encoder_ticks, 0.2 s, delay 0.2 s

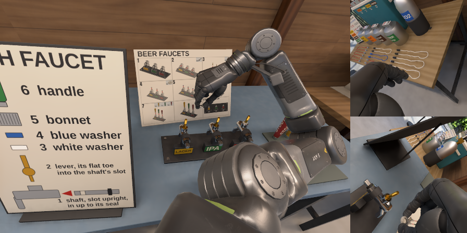R joints 121 128 -74 121 126 -95 -52, 186 -460 180, 21 -4 -98, 60 80 10, 3, tips 15 34 124, 16 59 125, 7 45 63, -11 42 56, -22 42 51. L joints 98 64 -37 131 92 -115 60, 339 269 271, 0 0 -100, -100 0 0, 96, tips 15 12 123, 21 -106 124, 4 -106 125, -13 -107 122, -28 -104 102. Torso joints 233. Base. Head -59 39. Camera 81 -74 468, 34 -67 -67, -85 -51 8
3427,3508,1201,3425,3479,963,1459,3,15,34,124,16,59,125,7,45,63,-11,42,56,-22,42,51,3162,2780,1622,3536,3097,743,2735,96,15,12,123,21,-106,124,4,-106,125,-13,-107,122,-28,-104,102,233,0,0,2048,1375,2493

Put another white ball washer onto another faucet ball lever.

3442,3594,1227,3398,3528,837,1352,0,16,44,121,17,47,121,7,45,63,-11,42,56,-21,41,51,3160,2780,1621,3535,3095,744,2734,96,15,12,123,21,-106,124,4,-106,125,-13,-107,122,-28,-104,102,234,0,0,2048,1375,2493
